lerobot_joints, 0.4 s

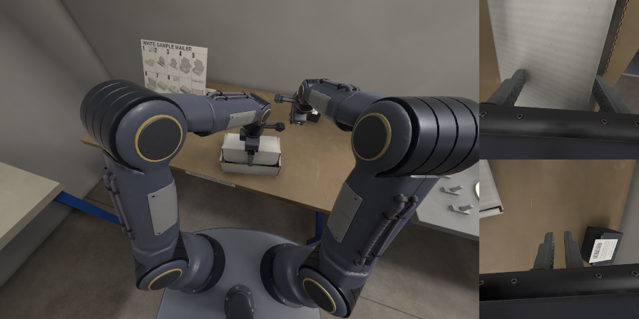R joints -41 33 -41 87 -1 36 -83, 609 -160 162, 54 2 -84, 84 -3 53, 13. L joints -51 36 -24 94 -11 55 -54, 459 1 111, 17 0 -98, -98 0 -17, 92. Torso joints 390. Base. Head 6 54. Camera 44 7 613, 58 6 -81, 10 -99 0
{"right_j1.pos": -40.9, "right_j2.pos": 33.1, "right_j3.pos": -40.9, "right_j4.pos": 87.4, "right_j5.pos": -1.1, "right_j6.pos": 35.6, "right_j7.pos": -83.0, "right_grip.pos": 12, "left_j1.pos": -51.0, "left_j2.pos": 35.8, "left_j3.pos": -23.5, "left_j4.pos": 93.7, "left_j5.pos": -10.7, "left_j6.pos": 55.0, "left_j7.pos": -54.1, "left_grip.pos": 83, "t1.pos": 389.8, "forward.pos": 0.0, "left.pos": 0.0, "turn_left.pos": 0.0, "pan.pos": 5.7, "tilt.pos": 54.5}

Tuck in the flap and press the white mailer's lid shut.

{"right_j1.pos": -15.3, "right_j2.pos": 29.7, "right_j3.pos": -23.1, "right_j4.pos": 96.9, "right_j5.pos": -0.3, "right_j6.pos": -3.1, "right_j7.pos": -93.5, "right_grip.pos": 24, "left_j1.pos": -46.0, "left_j2.pos": 39.0, "left_j3.pos": -20.5, "left_j4.pos": 88.7, "left_j5.pos": -5.8, "left_j6.pos": 63.0, "left_j7.pos": -58.5, "left_grip.pos": 90, "t1.pos": 389.5, "forward.pos": 0.0, "left.pos": 0.0, "turn_left.pos": 0.0, "pan.pos": 5.7, "tilt.pos": 54.5}
